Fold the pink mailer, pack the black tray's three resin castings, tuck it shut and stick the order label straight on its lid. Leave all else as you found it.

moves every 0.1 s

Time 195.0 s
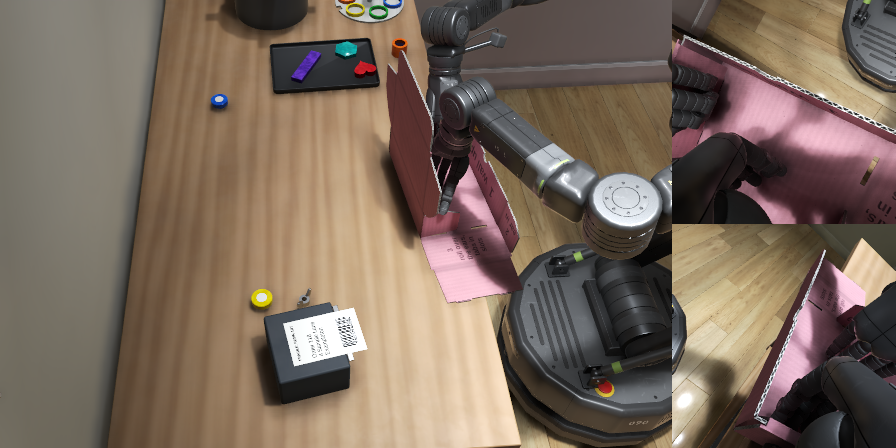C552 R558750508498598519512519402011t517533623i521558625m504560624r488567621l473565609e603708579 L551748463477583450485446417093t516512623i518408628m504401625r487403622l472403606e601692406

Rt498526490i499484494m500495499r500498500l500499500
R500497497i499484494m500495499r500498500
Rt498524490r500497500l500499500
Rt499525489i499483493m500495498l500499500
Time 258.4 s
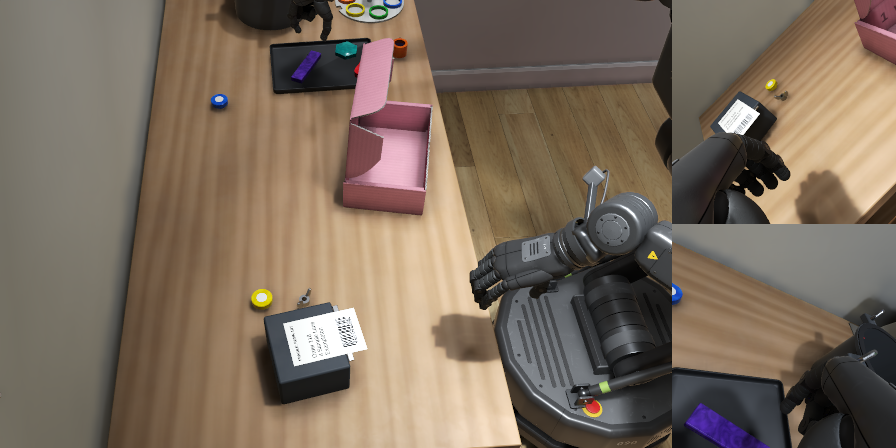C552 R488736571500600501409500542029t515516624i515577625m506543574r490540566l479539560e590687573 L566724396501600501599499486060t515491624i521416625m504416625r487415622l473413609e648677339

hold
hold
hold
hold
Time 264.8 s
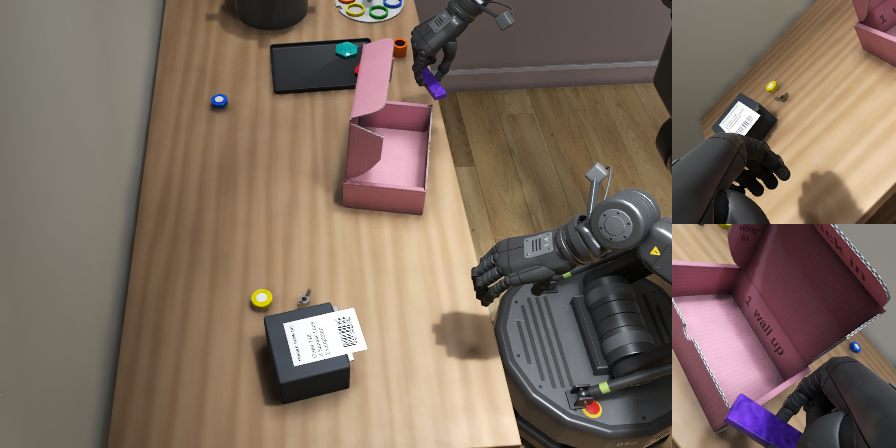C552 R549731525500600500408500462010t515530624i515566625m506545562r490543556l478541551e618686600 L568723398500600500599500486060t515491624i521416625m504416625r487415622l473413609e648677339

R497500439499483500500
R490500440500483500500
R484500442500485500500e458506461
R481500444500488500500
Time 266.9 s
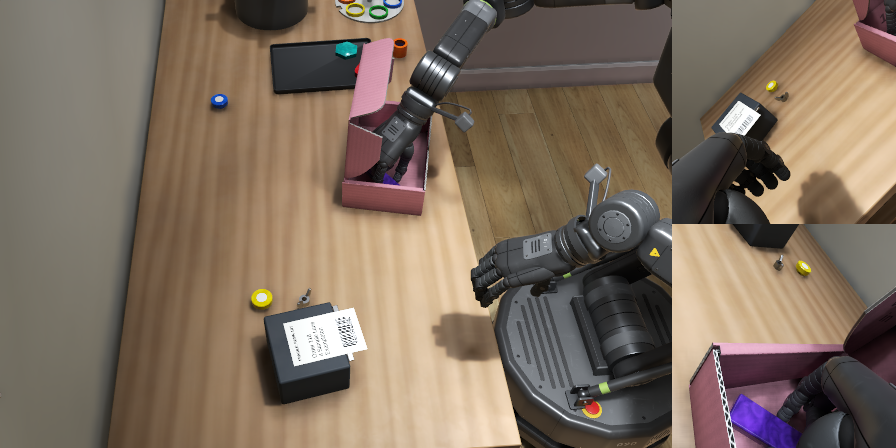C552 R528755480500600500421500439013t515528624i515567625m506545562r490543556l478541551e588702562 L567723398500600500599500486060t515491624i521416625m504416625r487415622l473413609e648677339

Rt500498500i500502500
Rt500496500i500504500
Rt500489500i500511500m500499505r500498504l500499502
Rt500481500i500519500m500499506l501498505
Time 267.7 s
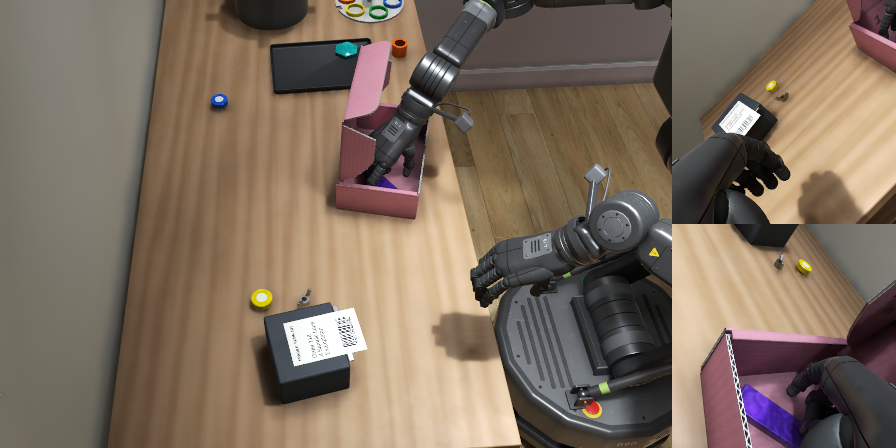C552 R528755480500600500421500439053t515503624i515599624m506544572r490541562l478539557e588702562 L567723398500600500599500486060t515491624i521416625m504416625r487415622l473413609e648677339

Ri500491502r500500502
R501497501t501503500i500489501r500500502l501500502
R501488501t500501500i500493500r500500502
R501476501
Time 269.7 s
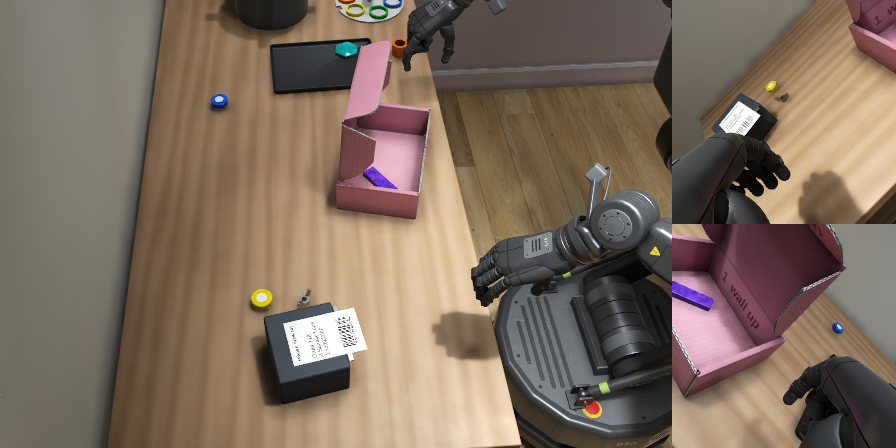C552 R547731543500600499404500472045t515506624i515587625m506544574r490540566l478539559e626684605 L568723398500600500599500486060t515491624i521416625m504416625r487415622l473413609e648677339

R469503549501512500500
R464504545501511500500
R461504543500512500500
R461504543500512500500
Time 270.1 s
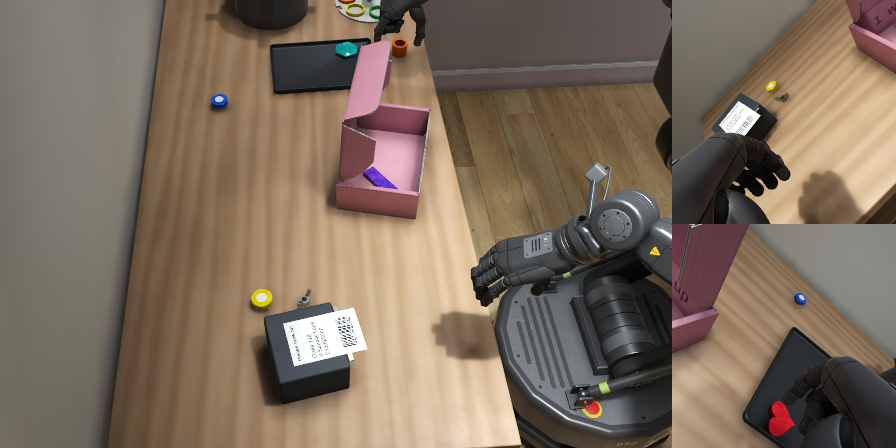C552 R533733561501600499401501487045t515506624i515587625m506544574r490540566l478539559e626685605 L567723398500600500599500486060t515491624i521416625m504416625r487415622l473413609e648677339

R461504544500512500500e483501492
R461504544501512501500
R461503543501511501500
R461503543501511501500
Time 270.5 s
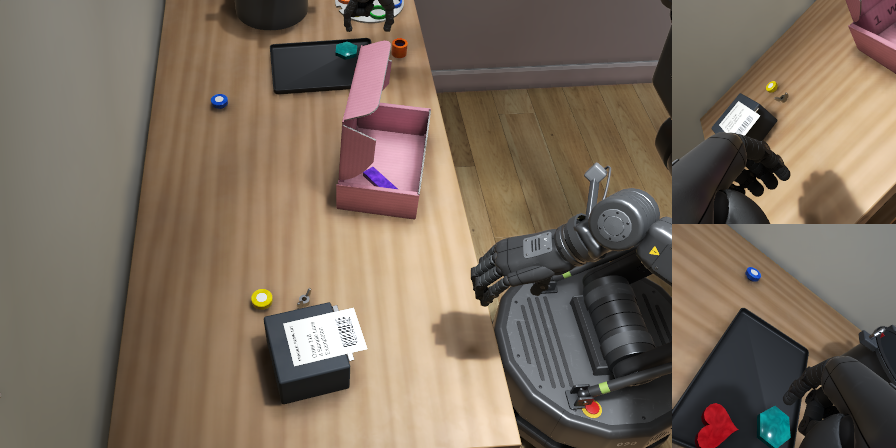C552 R518735578501600500400501503045t515506624i515587625m506544574r490540566l478539559e619686601 L567723398500600500599500486060t515491624i521416625m504416625r487415622l473413609e648677339

R466502538500508501500
R474502529
R485501517
R494499507
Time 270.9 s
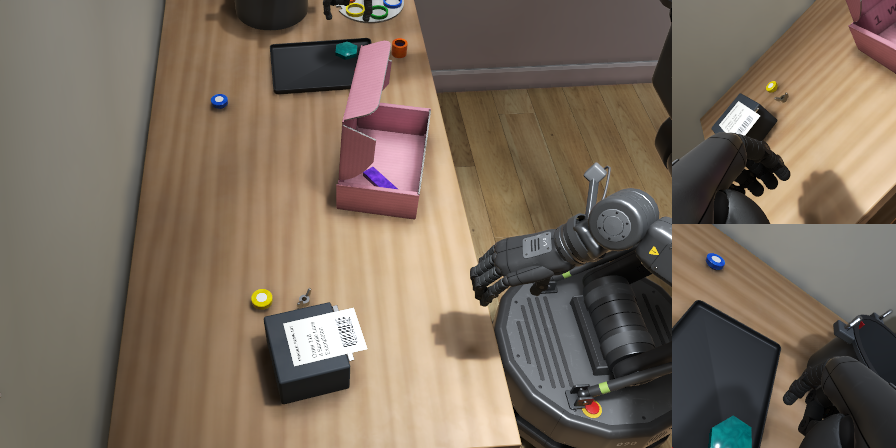C552 R509736588500600499400500508045t515506624i515587625m506544574r490540566l478539559e611687596 L567723398500600500599500486060t515491624i521416625m504416625r487415622l473413609e648677339

hold
R501498500
hold
R501501499t500499500i500502500
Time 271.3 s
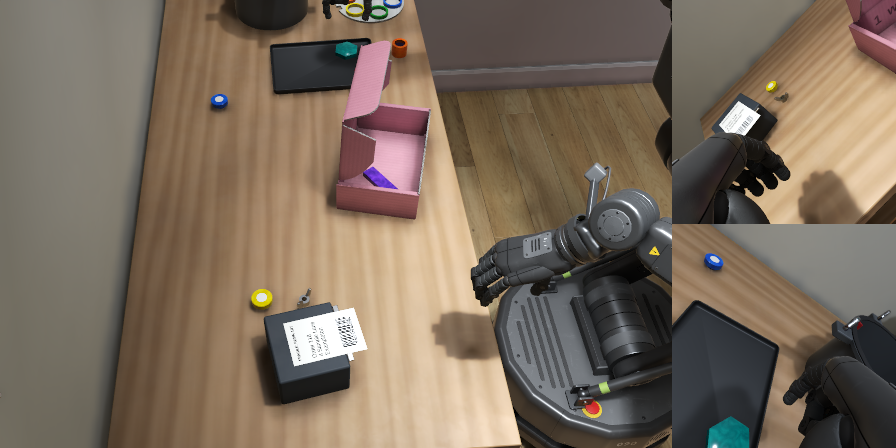C552 R509736588500600500400500508045t515506624i515588625m506544574r490540566l478539559e611687595 L567723398500600500599500486060t515491624i521416625m504416625r487415622l473413609e648677339

R500508495501501500500
R500516491501502500500
R501524487500502500500
R501527488500502500500
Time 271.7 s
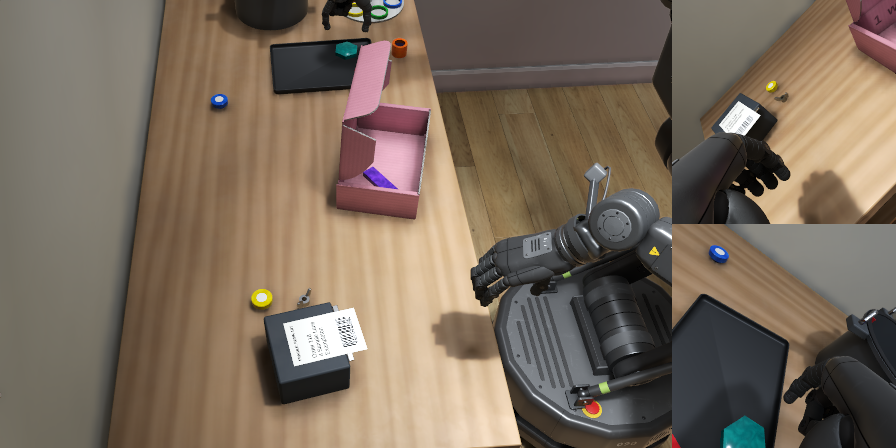C552 R509743585500600500401500510046t515505624i515589625m506544574r490540566l478539559e610690595 L567723398500600500599500486060t515491624i521416625m504416625r487415622l473413609e648677339

R501530491
R501529495500501500500
R501523498
R501514499
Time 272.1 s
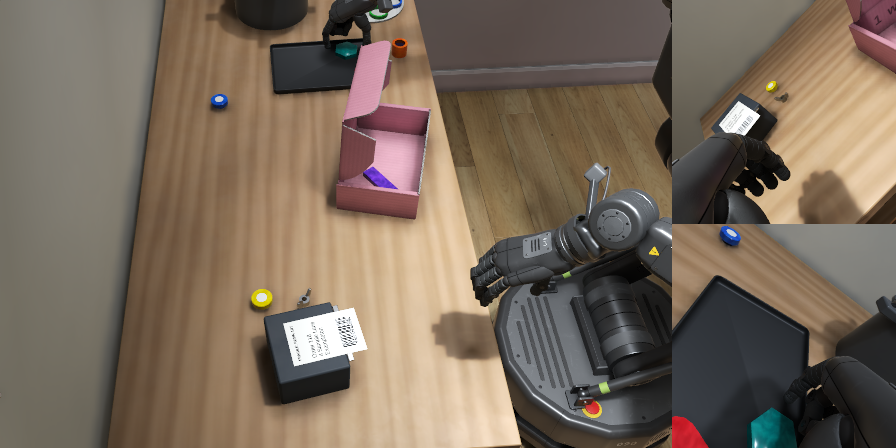C552 R509753583500600500401500511046t515505624i515589625m506544574r490540566l478539559e610694593 L567723398500600500599500486060t515491624i521416625m504416625r487415622l473413609e648677339

R501506500
hold
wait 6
Rt500505500i500494500
Rt500506500i500493500
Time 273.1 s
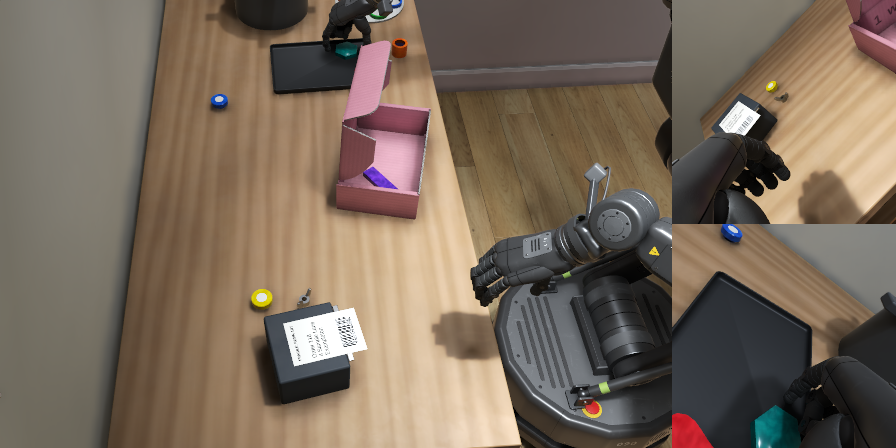C552 R509755583500600500401500511045t515506624i515588625m506544574r490540566l478539559e609695593 L567723398500600500599500486060t515491624i521416625m504416625r487415622l473413609e648677339

Ri500493500
Rt500505500i500494500
Rt500504500i500494500
Rt500504500i500495500
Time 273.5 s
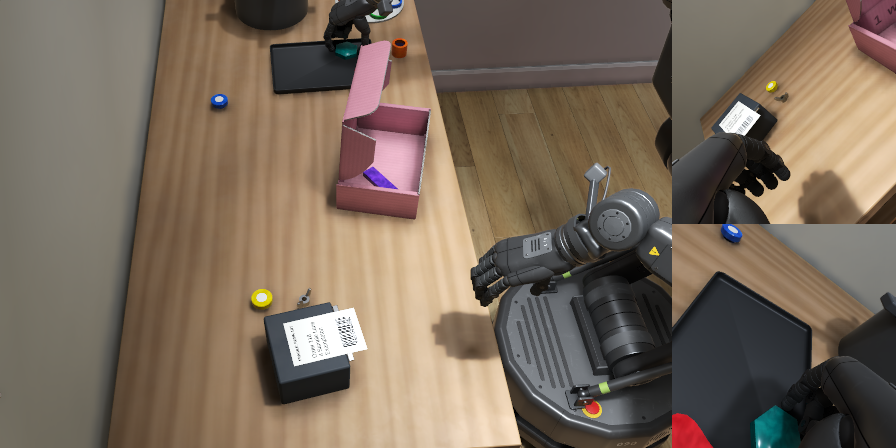C552 R509755583500600500401500511034t515512624i515580625m506544574r490540566l478539559e609695593 L567723398500600500599500486060t515491624i521416625m504416625r487415622l473413609e648677339

Rt500504500i500495500
Rt500504500i499495500
Rt500504500
Ri500497500
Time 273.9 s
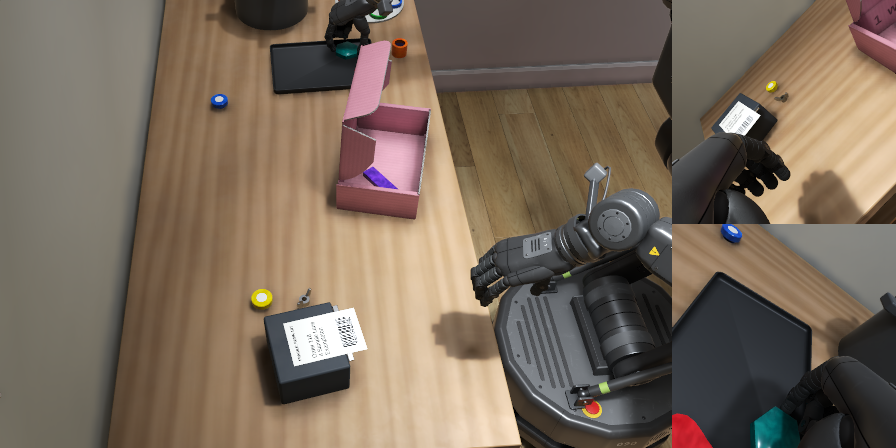C552 R509754583500600500401500511029t515515624i514576625m506544574r490540566l478539559e609695593 L567723398500600500599500486060t515491624i521416625m504416625r487415622l473413609e648677339

Rt501510499i502491499m500500497r500500497l501500498
Rt501516498i502484497
Rt501516498i502483497m500500497r500500497l501500497
Rt501518497i502482496m500500497r500500497
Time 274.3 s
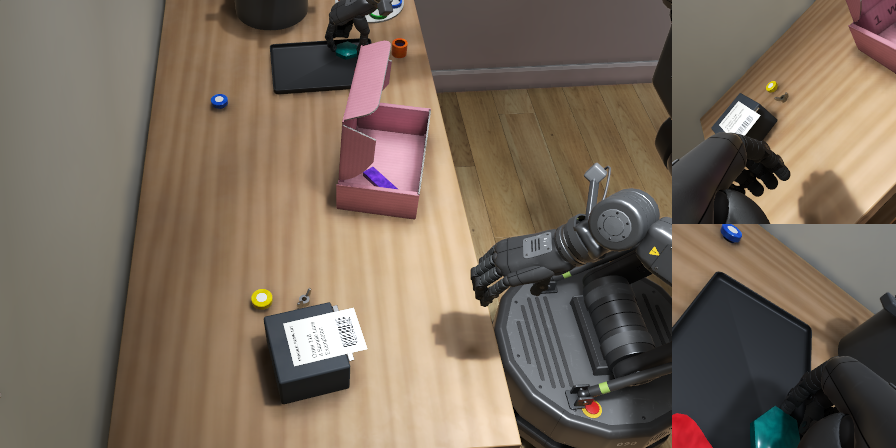C552 R509754583500600500401500511027t515517624i515575625m506544571r490540564l479539557e610695593 L567723398500600500599500486060t515491624i521416625m504416625r487415622l473413609e648677339

Ri502482496m500500497r500500497l501500498
Rm500500497r500500497l500500498
Rm500500497r500500497l500500498
R500498499
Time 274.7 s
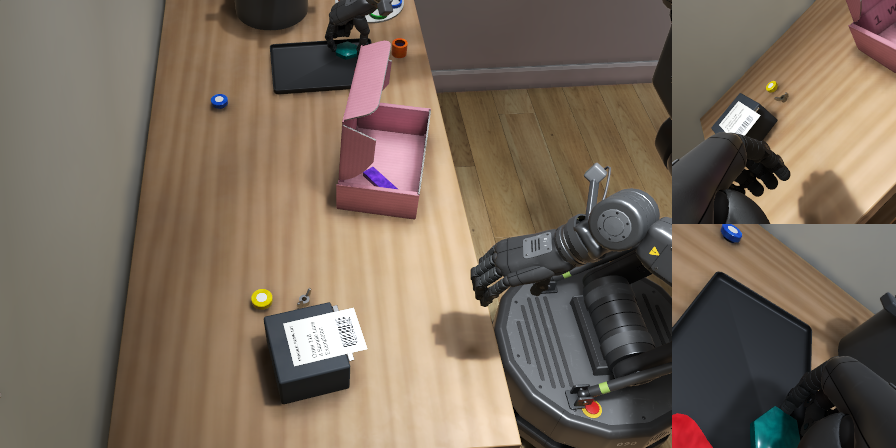C552 R509754583500600500401500511027t515517624i515575625m506544567r490540560l479539554e609695593 L567723398500600500599500486060t515491624i521416625m504416625r487415622l473413609e648677339

R500494499m500500497r500501497l500501498e498495500
R501488500
R501478500m500500497l500501498
R502471500
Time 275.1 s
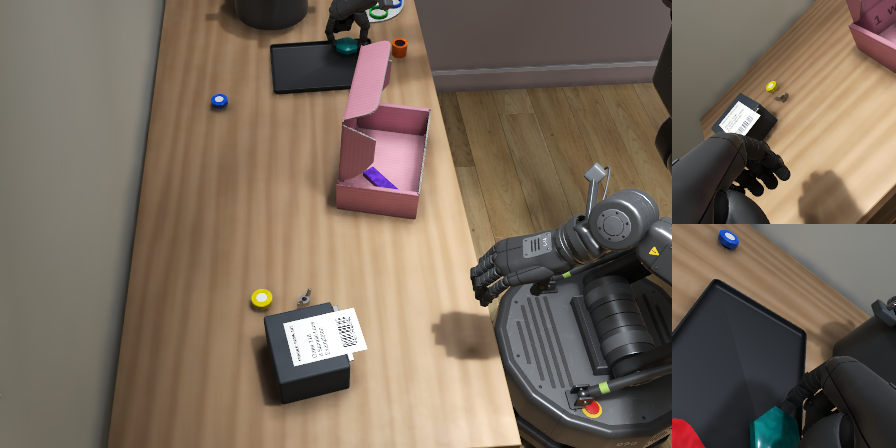C552 R509750583500600500401500511027t515517624i515574625m506544564r490540558l478541552e610692593 L567723398500600500599500486060t515491624i521416625m504416625r487415622l473413609e648677339

R511470488m500501498r500501499l500501499
R526476472500501500500
R537482460
R541484456r500501499l500501499
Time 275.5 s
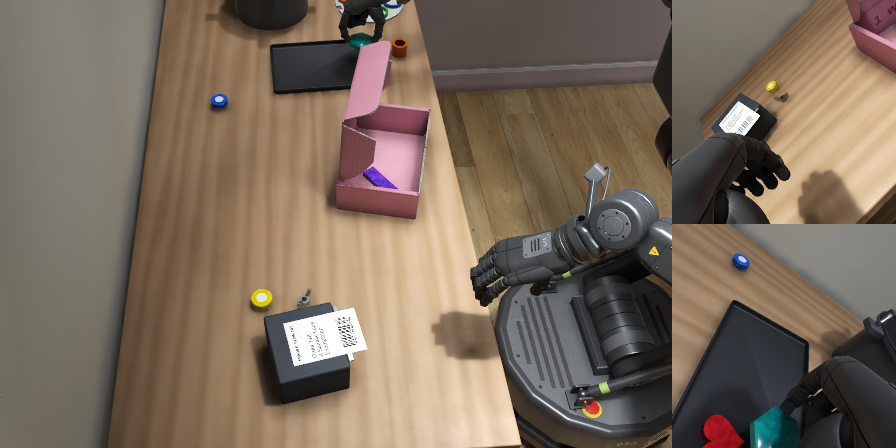C552 R518741572500600500401500512027t515517624i515574625m506545563r490541557l478541551e615689598 L567723398500600500599500486060t515491624i521416625m504416625r487415622l473413609e648677339

R541485456500501500500
R541486456
R541486455499501499500e507493505
R541486455499501499500
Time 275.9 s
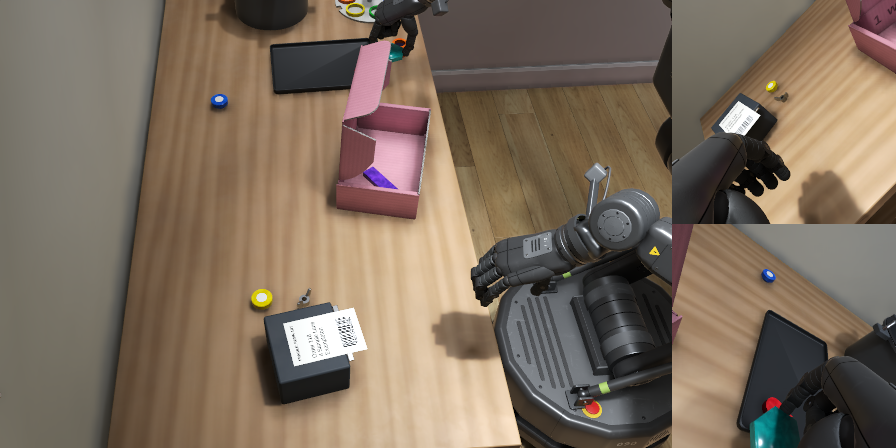C552 R534736555499600500401499514027t515517624i515574625m506545563r490542556l478542551e620687602 L567723398500600500599500486060t515491624i521416625m504416625r487415622l473413609e648677339

R539486455
R538487453500501499500
R530489449
R520492445
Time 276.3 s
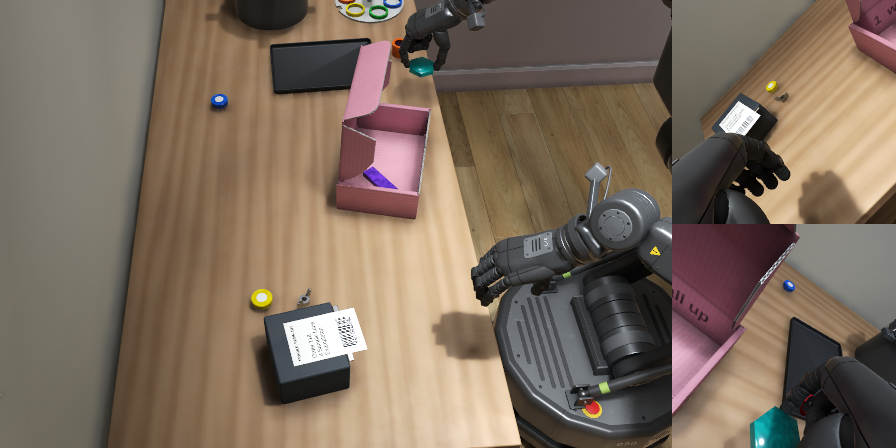C552 R547731537500600500401500515027t515517624i515574625m506545563r490542556l478542551e618687600 L568723398500600500599500486060t515491624i521416625m504416625r487415622l473413609e648677339

R510496441500501499500e459509470
R504498440e455509462
R496500440e455510457
R489501441500501500500e456509452
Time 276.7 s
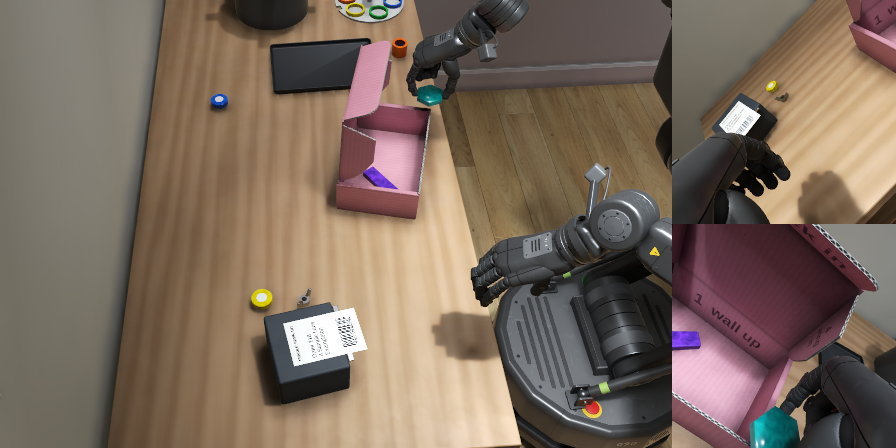C552 R547731514500600500401500516027t515517624i515574625m506545563r490542556l478542551e601691587 L567723398500600500599500486060t515491624i521416625m504416625r487415622l473413609e648677339

R479502445e460507449
R472503449e467505450
R466513459e476507456
R465526470e485511465
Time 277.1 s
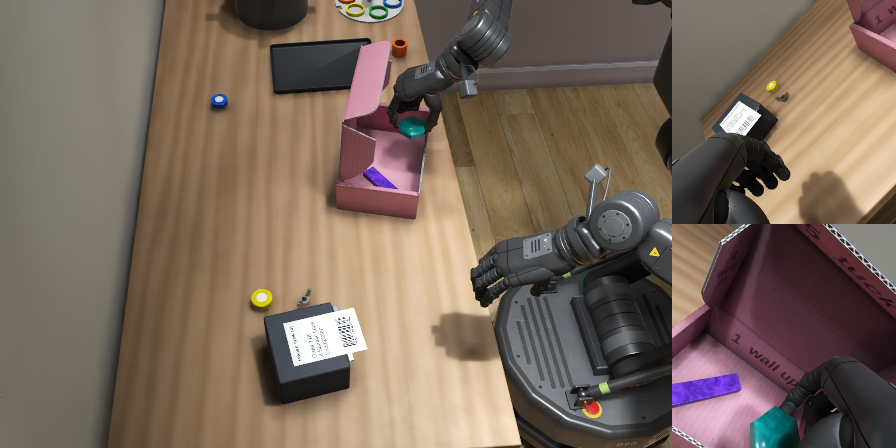C552 R536734495501600501401501517027t515517624i515574625m506545563r490542556l478542551e588693567 L567723398500600500599500486060t515491624i521416625m504416625r487415622l473413609e648677339

R472541485e494518478
R483551494e501523488
R494548501e505522496
R499534503
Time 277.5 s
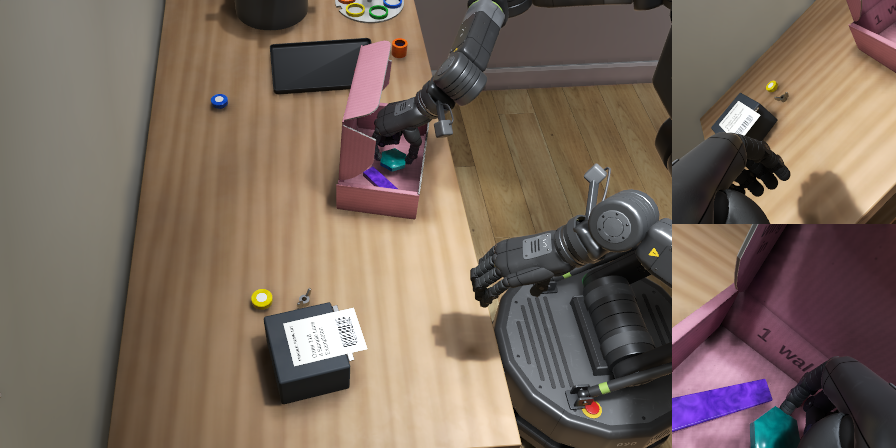C552 R530752492501600500401501517027t515517624i515574625m506545563r490542556l478542551e587701561 L567723398500600500599500486060t515491624i521416625m504416625r487415622l473413609e648677339

R500516502
R501506501
hold
hold
hold
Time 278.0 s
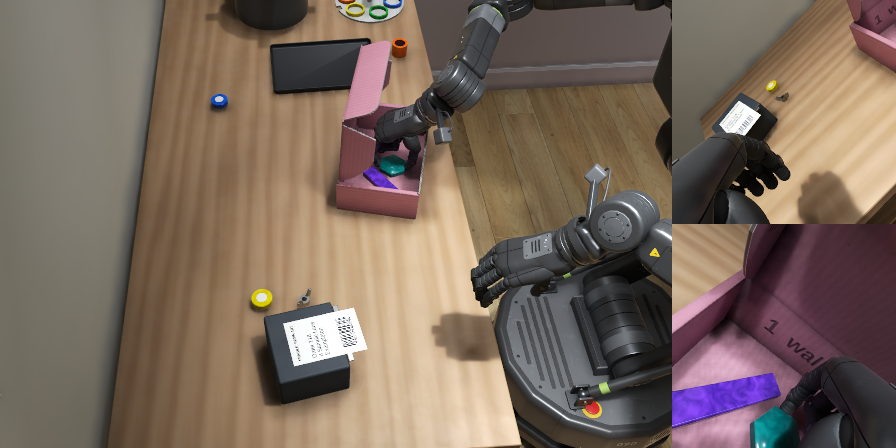C552 R530755492500600500401500517027t515517624i515574625m506545563r490542556l478542551e588703560 L567723398500600500599500486060t515491624i521416625m504416625r487415622l473413609e648677339

hold
hold
R501499502
R501499503
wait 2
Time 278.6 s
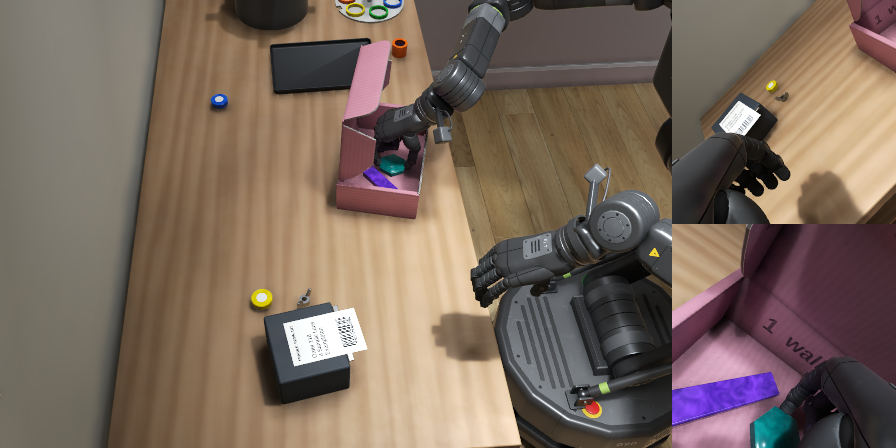C552 R530755493500600500401500517027t515517624i515574625m506545563r490542556l478542551e588703561 L567723398500600500599500486060t515491624i521416625m504416625r487415622l473413609e648677339

hold
Rt500512498i501488498r500501500
R501498501t500503500i500497500r500501500
Rt500499500i500501500r500499500
R501495501t500499500i500501500r500499500
R501484501t500498500i500502500
R501470501t500498500i500502500
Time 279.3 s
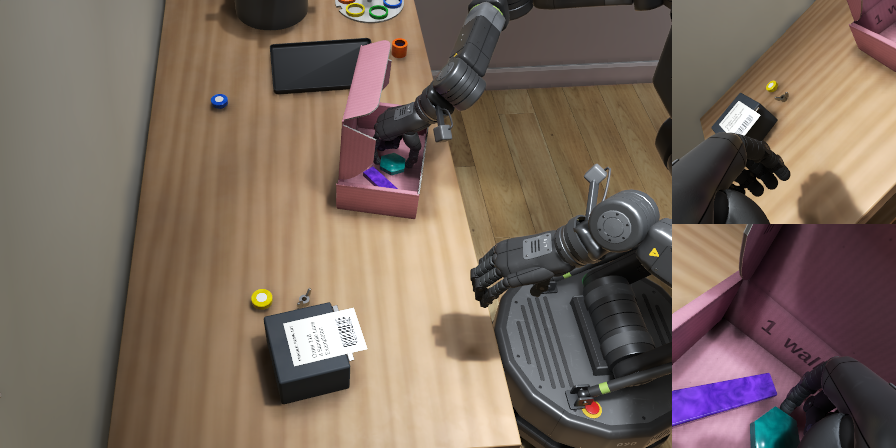C552 R530753493500600500401500517031t514515624i515577625m506545563r490542556l478542551e588702561 L567723398500600500599500486060t515491624i521416625m504416625r487415622l473413609e648677339

R504455501t500494500i500507500m500499503r500499502l500499501
R510447504t500495500m500499507r500499504l501497503e496476508
R524454513500499500500m500499509l501497504e503478519
R537468524500497500500t501499500r500499506l501498506e512485532
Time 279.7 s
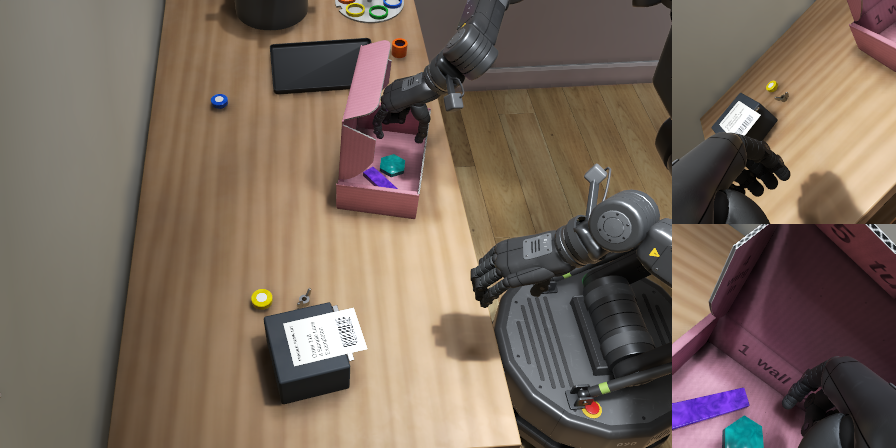C552 R534735494500600500401500516038t514510624i515583625m506543569r491541559l478540553e587694564 L567723398500600500599500486060t515491624i521416625m504416625r487415622l473413609e648677339

R542483537500488500500t501500500m500500505e527491550
R537492546500478500500r499500504e541491561
R527497554500472499500r500500502l500500502
R519499558500470499500r500500502
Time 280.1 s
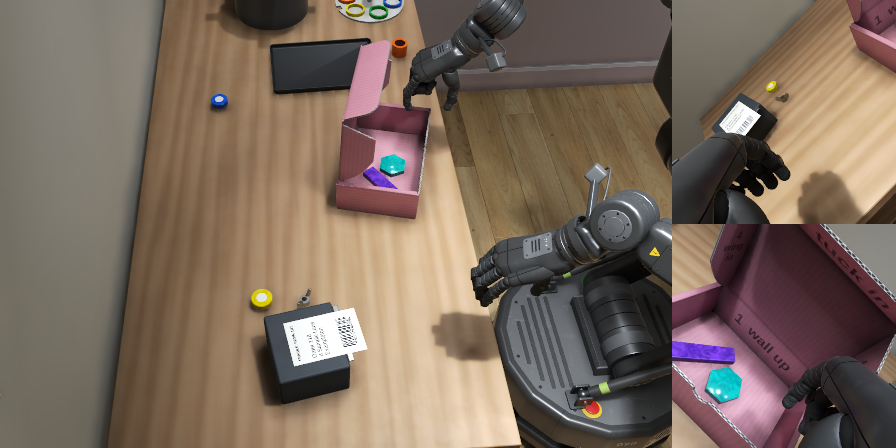C552 R548731510500600500400500492039t515509624i515584625m506543574r490540564l479539558e601690586 L567723398500600500599500486060t515491624i521416625m504416625r487415622l473413609e648677339

R511500560500470499500r500500502l500500502
R504500560499470499500
R493500559499470500500
R481501556499470500500
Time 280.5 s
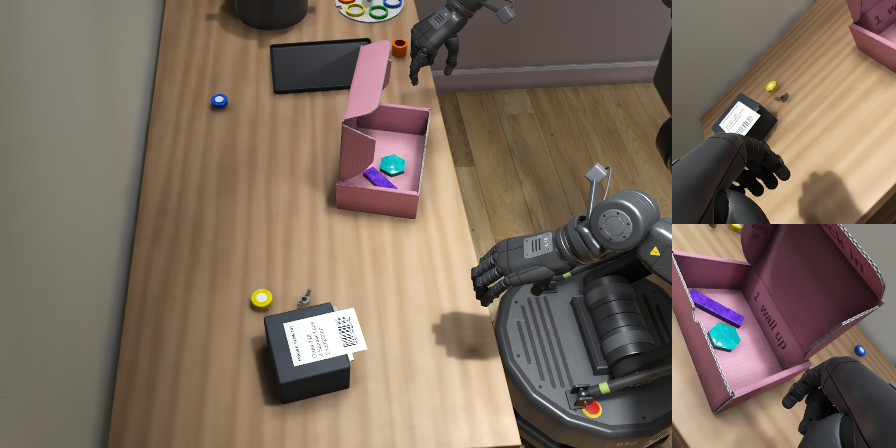C552 R550731533501600500411501454039t515510624i515584625m506543574r490540566l478539560e623685603 L568723398500600500599500486060t515491624i521416625m504416625r487415622l473413609e648677339

R468503550500470501500
R458505542500470501500
R453506536500470501500
R453506534500471500500
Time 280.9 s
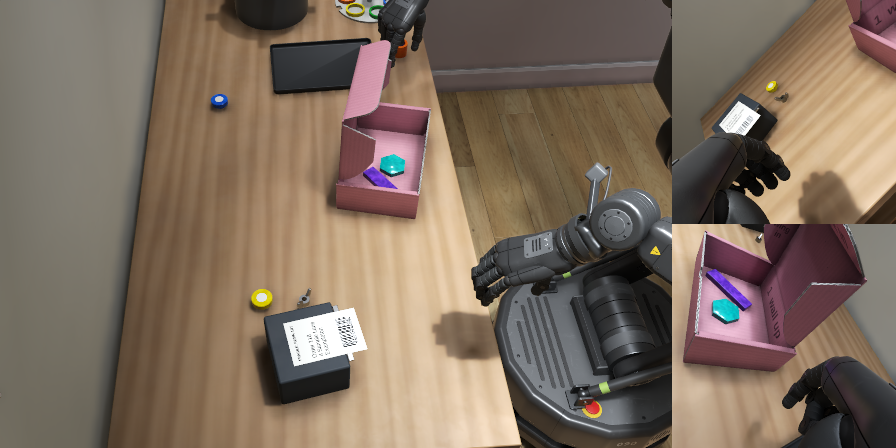C552 R535733551500600500435500424039t515510624i515584625m506543574r490540566l478539560e619686601 L568723398500600500599500486060t515491624i521416625m504416625r487415622l473413609e648677339

R459504530500475501500
R465504526501478501500
R469503524501481501500
R472502522501486501500
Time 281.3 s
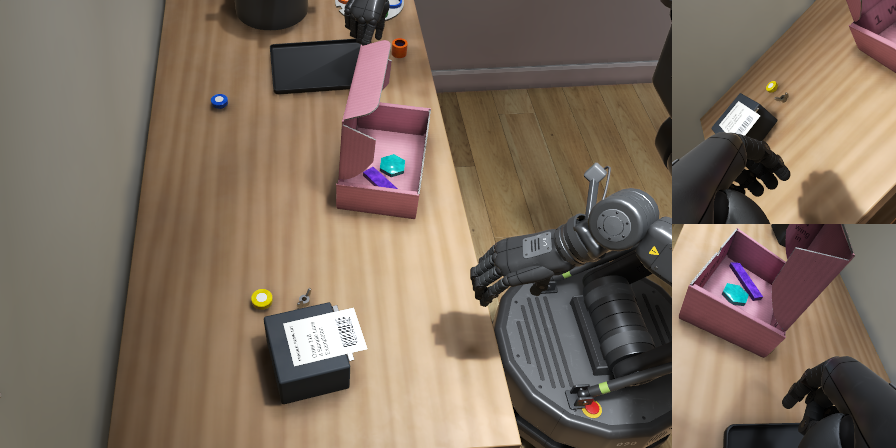C552 R520735561501600500462500408039t515510624i515584625m506543574r490540566l478539560e602689588 L567723398500600500599500486060t515491624i521416625m504416625r487415622l473413609e648677339

R475502521
R483502515
hold
hold
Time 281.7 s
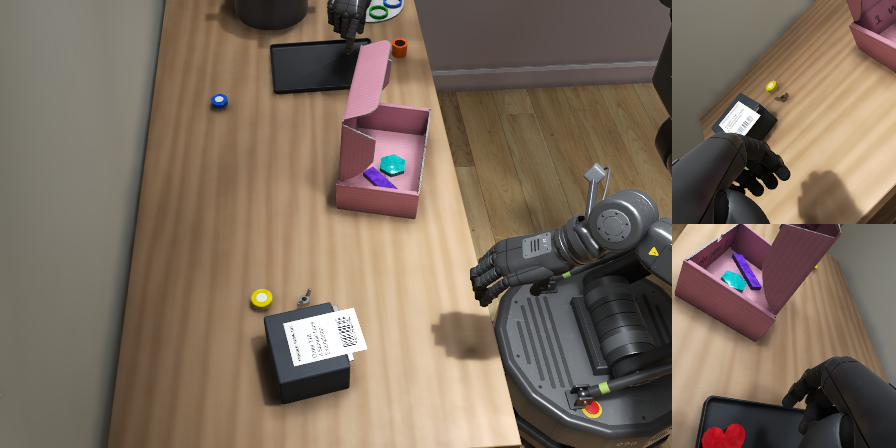C552 R513736566500600500467500406039t515510624i515584625m506543574r490540566l478539560e592686577 L567723398500600500599500486060t515491624i521416625m504416625r487415622l473413609e648677339

hold
R501499501500500500500
hold
hold
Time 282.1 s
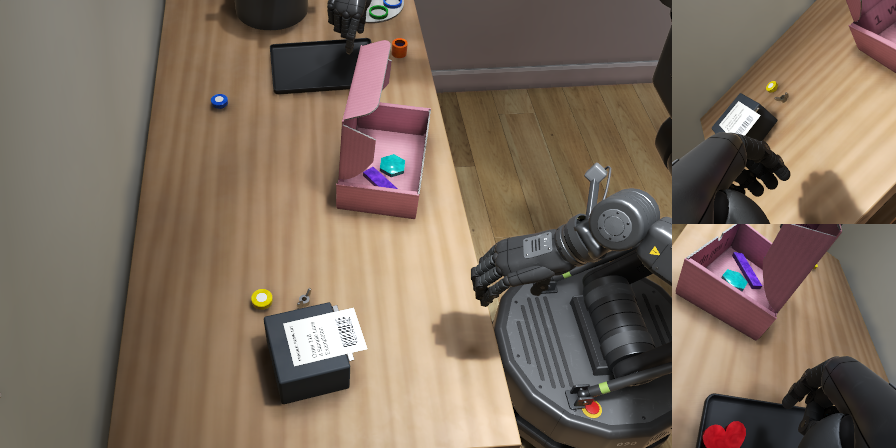C552 R513736567500600500467500406039t515510624i515584625m506543574r490540566l478539560e592686577 L567723398500600500599500486060t515491624i521416625m504416625r487415622l473413609e648677339

hold
hold
hold
R501499499
hold
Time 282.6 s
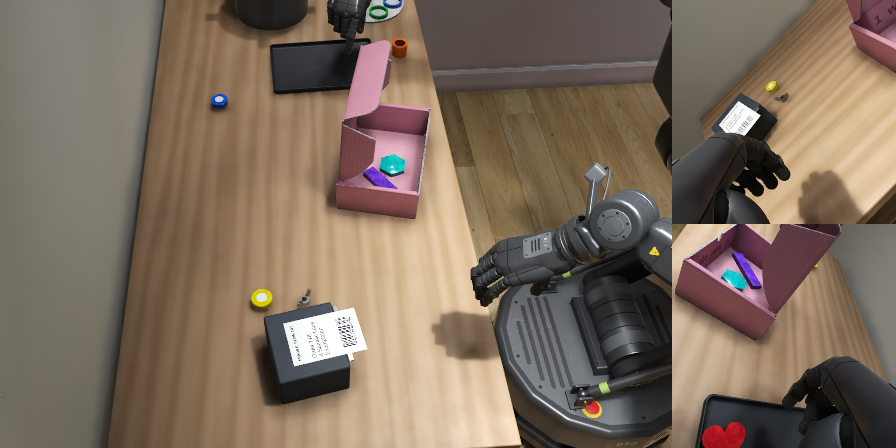C552 R513736566500600500467500406039t515510624i515584625m506543574r490540566l478539560e592686577 L567723398500600500599500486060t515491624i521416625m504416625r487415622l473413609e648677339

hold
hold
R505506499502501505500e517505521
R508513498505503511500
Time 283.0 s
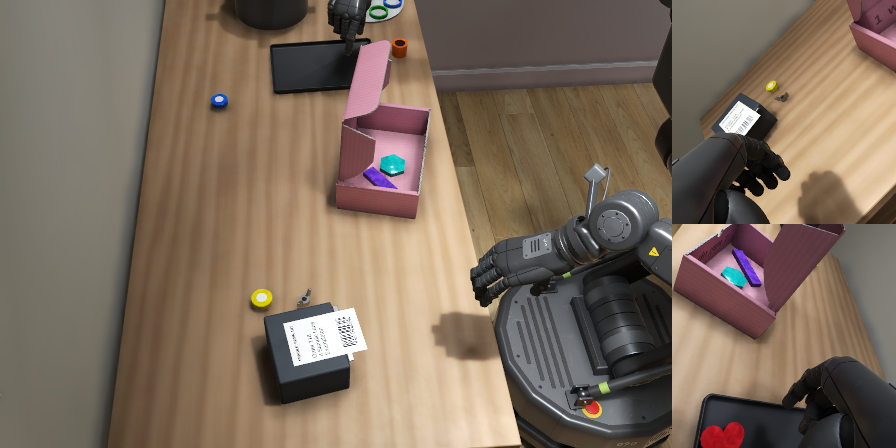C552 R513737566496600502467501406039t515510624i515584625m506543574r490540566l478539560e594687579 L567723398500600500599500486060t515491624i521416625m504416625r487415622l473413609e648677339

R514521498506504516500
R514523497506505518500
R513528496506504516500
R509531496504503512500
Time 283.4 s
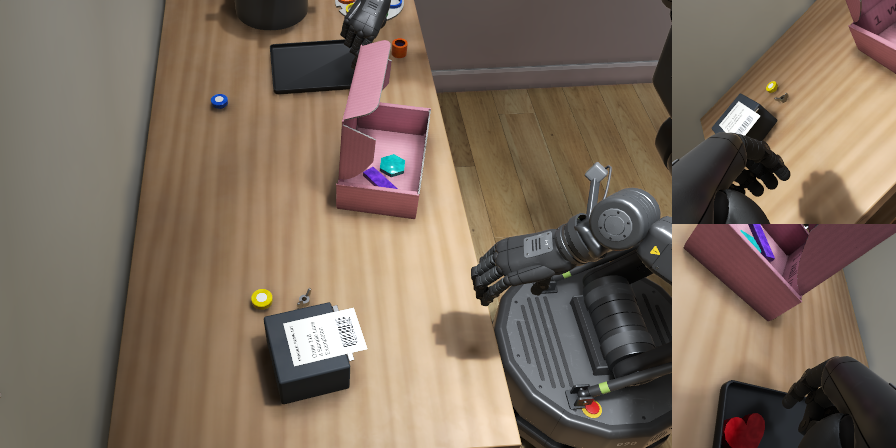C552 R517747565476596511461501408039t515510624i515584625m506543574r490540566l478539560e610692594 L568723398500600500599500486060t515491624i521416625m504416625r487415622l473413609e648677339

R505528497502501507500
R502521500
R500510500
hold
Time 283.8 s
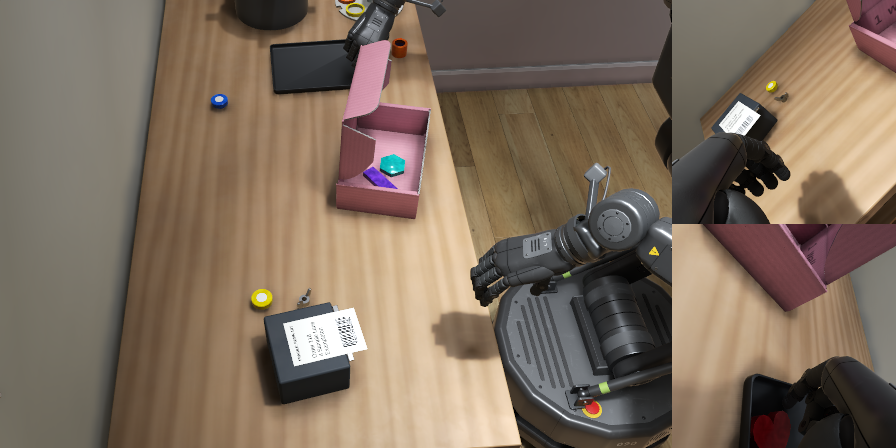C552 R517754565472595512461500408039t515509624i515584625m506543574r490540566l478539560e613696595 L567723398500600500599500486060t515491624i521416625m504416625r487415622l473413609e648677339

hold
hold
Rt500505500i500495500
hold
Ri500495500
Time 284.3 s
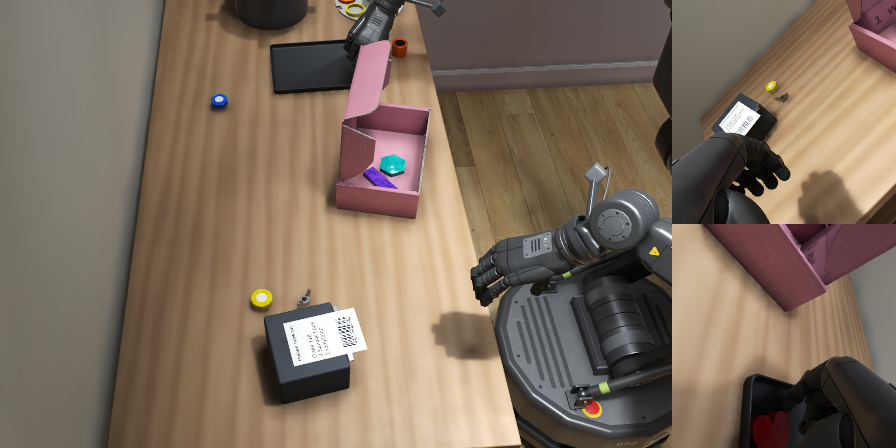C552 R517754565472595512461500408033t515513624i515579625m506543574r490540566l478539560e613696595 L567723398500600500599500486060t515491624i521416625m504416625r487415622l473413609e648677339

Rt500504500i500495500
Rt500504500i500495500
Ri500495500
Rt500504500i500495500
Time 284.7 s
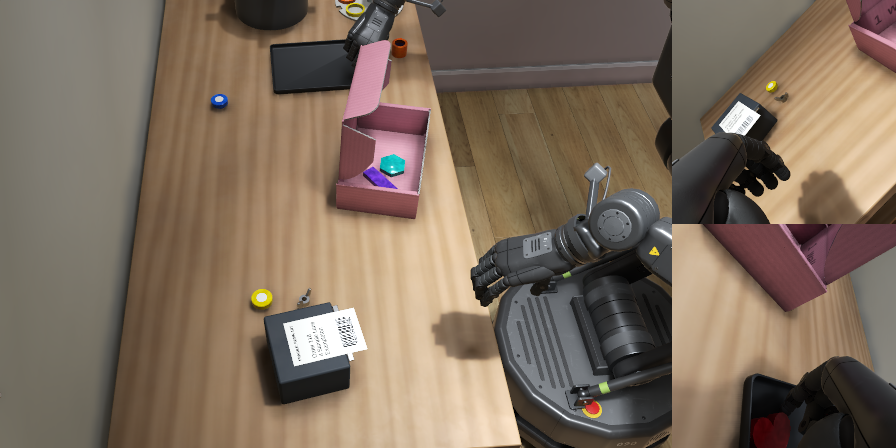C552 R517754565472595512461500408027t514516624i515574625m506543574r490540566l478539560e613696595 L567723398500600500599500486060t515491624i521416625m504416625r487415622l473413609e648677339

Rt500504500i500495500
Rt501500500i500499500
Rt501506499i501494499r500500499l501500499
Rt502513498i502487497m500500497r500500497l501500497
Rt501518497i502482496
Ri502483496m500500497r500500497l501500497
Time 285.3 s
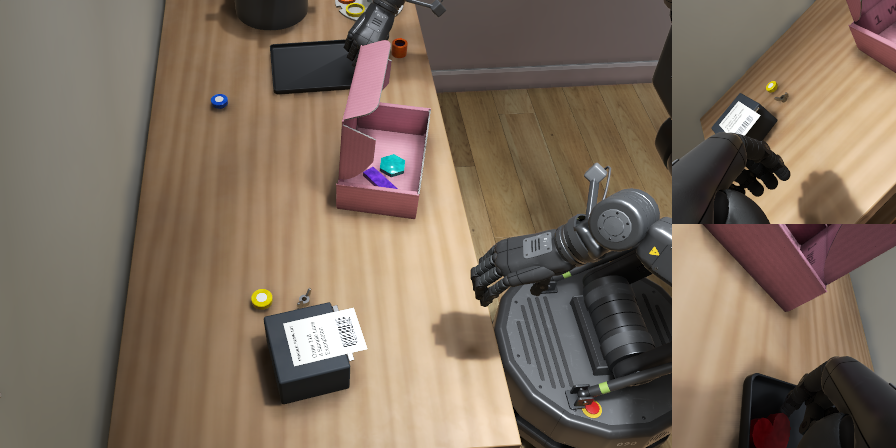C552 R517754565472595512461500408024t515518624i515571625m506543571r490540563l479539557e613696595 L567723398500600500599500486060t515491624i521416625m504416625r487415622l473413609e648677339

Rt501518497i502483496m500500497r500500497l501500497
Rm500500497r500500497
Rm500500497r500500497l500500498
Rm500500497r500500497l500500498
R501498500
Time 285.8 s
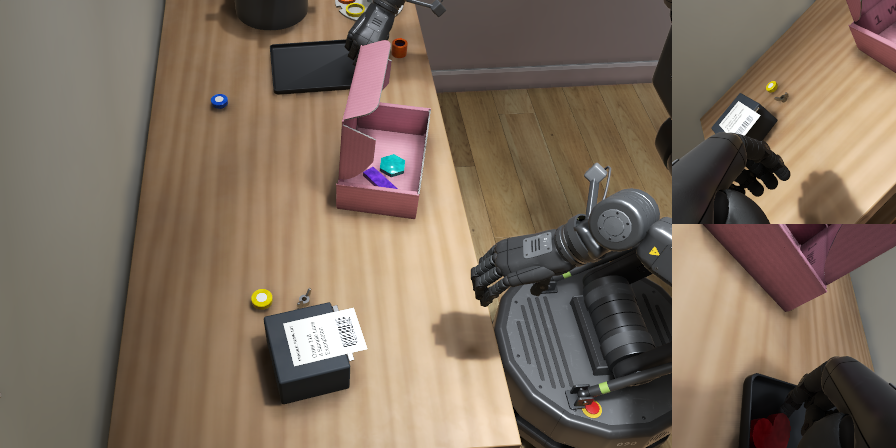C552 R517754565472595512461500408024t515518624i515571625m506543567r490540559l479539554e613696595 L567723398500600500599500486060t515491624i521416625m504416625r487415622l473413609e648677339

R501493500m500500497r500501498l500501498
R501486500
R500475500t501513498i501488498m500501498r499501498
R503469497500501500500t501508499i501493499m500501498r499501499l500501499
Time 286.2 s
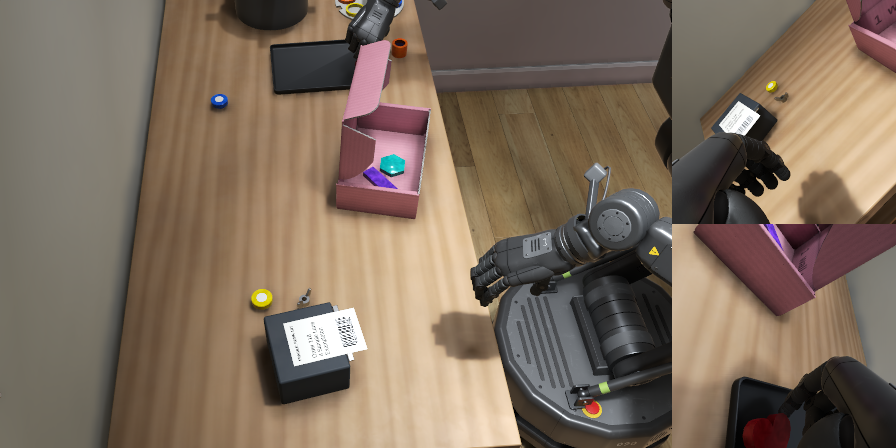C552 R517748565472595512461500408025t515518624i515572625m506544564r490541557l479540552e613694595 L567723398500600500599500486060t515491624i521416625m504416625r487415622l473413609e648677339

R515470485500505500500i501492499
R530475472500510500500r500502499
R539480463500514500500l500501500
R541480461500515500500t501510498i501490498e522483515
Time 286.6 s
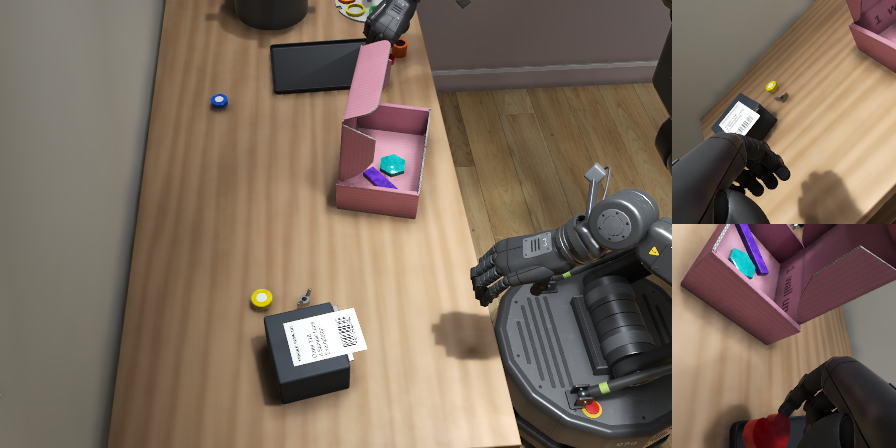C552 R528739555473595517448500414025t515518624i515572626m506544563r490542556l478541551e620689601 L567723398500600500599500486060t515491624i521416625m504416625r487415622l473413609e648677339

R540481461500515500500t501512498i501488497
R539481461499515500500t501514498i502486497
R537483458499515499500t501515497i502485496
R532484455499515499500t501517497i502483496
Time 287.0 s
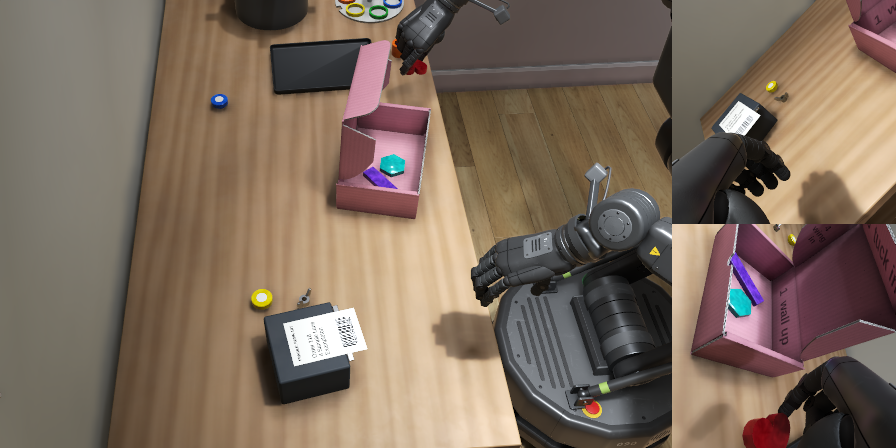C552 R543733540477595521433500426025t515518624i516572625m506544563r490542556l478542551e624685604 L567723398500600500599500486060t515491624i521416625m504416625r487415622l473413609e648677339

R521489450500515499500t501518497m500501500l500500499
R509494445500515500500
R499498443500515500500i502483496
R492500444500515500500
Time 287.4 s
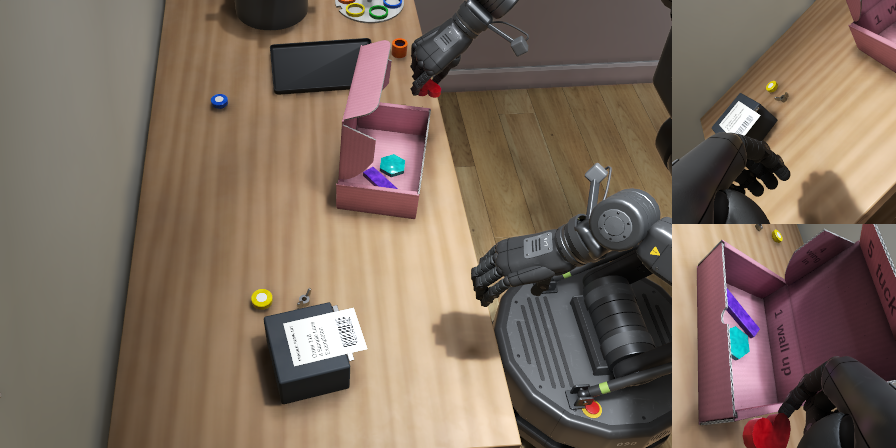C552 R546731519482595525419500441025t515518624i515572625m506545563r490543556l478542551e611690595 L567723398500600500599500486060t515491624i521416625m504416625r487415622l473413609e648677339

R482503449500513500500t501515497i502485497e451511452
R471508457500509500500t500510498i501491498r500501499
R464519475500505500500t500508499i501492499r500501500
R465533493t501510498i501490498
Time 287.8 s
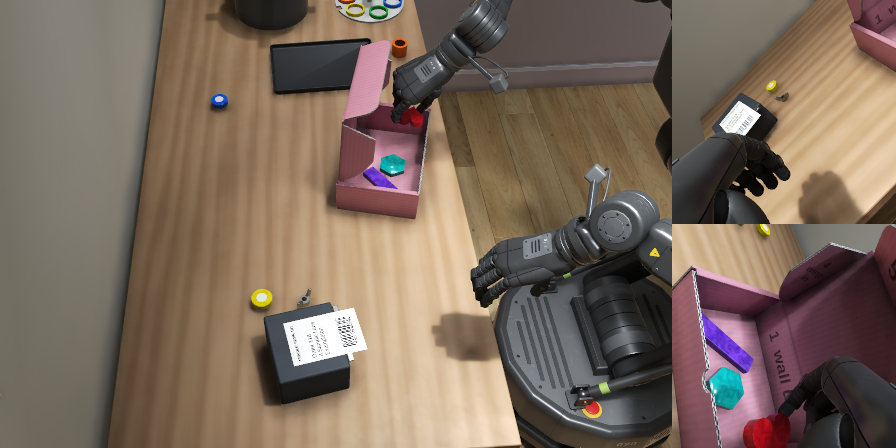C552 R535736505485595528413501450026t515518624i515572625m506545563r490543556l478542550e595694578 L567723398500600500599500486060t515491624i521416625m504416625r487415622l473413609e648677339

R476545505t501512498i501488498
R487550508t501514498i502486497
R496542507t501515497i502484496
R499527505t501517497i502483496
